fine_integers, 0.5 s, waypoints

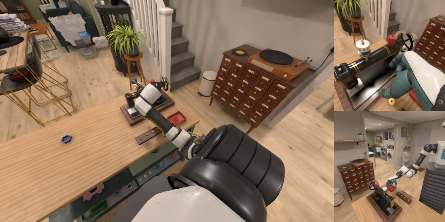R 511 -424 186, 46 11 -88, 27 -96 2, 46, tips 15 5 125, 15 88 125, 6 44 74, -10 40 66, -21 39 59. Base. Head -49 49. Camera 43 -64 731, 43 -50 -76, -76 -65 0
51145,-42379,18568,-29779,-4131,-7496,4555,1511,521,12451,1498,8789,12508,632,4364,7366,-1000,4021,6577,-2149,3888,5920,0,0,0,-8587,8512

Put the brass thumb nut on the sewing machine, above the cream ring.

46028,-41118,5058,-30641,-6705,-196,4583,1507,534,12453,1493,8796,12504,634,4314,7344,-1003,4022,6595,-2078,3919,5888,-9,6,-4,-8584,8512
